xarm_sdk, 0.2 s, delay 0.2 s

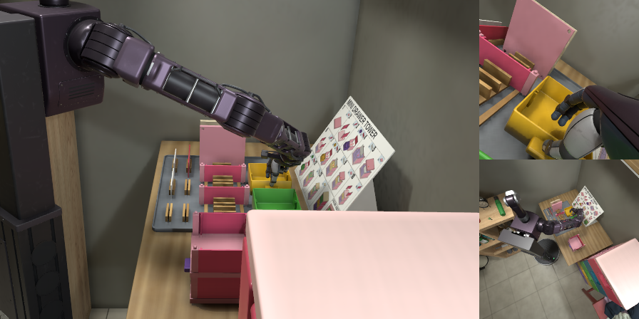R 545 -263 835, -3 21 -98, 71 69 12, 27, tips 13 20 104, 20 59 105, 6 60 105, -9 34 55, -18 33 50. Base. Camera -585 -1059 1525, 70 57 -42, 65 -76 5
arm.set_servo_cartesian([544.7, -262.8, 834.9, 172.8, -9.7, 135.6])
arm.set_gripper_position(286)
arm.move_thumb(12.7, 19.7, 104.5)
arm.move_index(20.1, 59.2, 105.2)
arm.move_middle(5.6, 59.6, 105.1)
arm.move_ring(-8.7, 34.0, 55.2)
arm.move_little(-18.1, 32.8, 50.1)
base.move(0.0, 0.0, 0.0)

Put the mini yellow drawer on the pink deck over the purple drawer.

arm.set_servo_cartesian([531.8, -275.3, 825.9, 172.6, -9.6, 135.6])
arm.set_gripper_position(283)
arm.move_thumb(12.6, 20.0, 104.6)
arm.move_middle(5.7, 59.6, 105.0)
arm.move_ring(-8.8, 34.5, 54.9)
arm.move_little(-17.9, 32.8, 50.2)
base.move(-0.1, 0.1, 0.0)
